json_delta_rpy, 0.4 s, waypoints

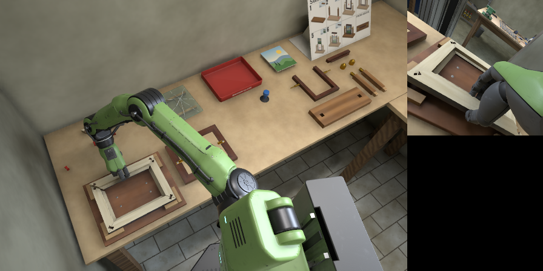R 427 -419 873, -2 6 -100, -32 95 6, 23, tips 14 26 124, 23 64 125, 6 65 125, -10 43 56. Base. Camera 203 130 1922, -8 -54 -84, -99 14 1

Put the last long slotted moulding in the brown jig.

{"arm": {"position": {"x": 0.6, "y": -0.1, "z": -18.7}, "rotation": {"roll": 0.1, "pitch": 0.0, "yaw": 0.0}, "grip": 0.09, "thumb": {"thumb_x": 2.3, "thumb_y": 18.0, "thumb_z": -5.0}, "index": {"index_x": -1.4, "index_y": -9.6, "index_z": -2.9}, "middle": {"middle_x": -0.3, "middle_y": -7.4, "middle_z": -3.6}, "ring": {"ring_x": 0.0, "ring_y": -0.8, "ring_z": 0.5}}, "base": {"forward": -0.1, "left": 0.0, "turn_left": 0.0}}
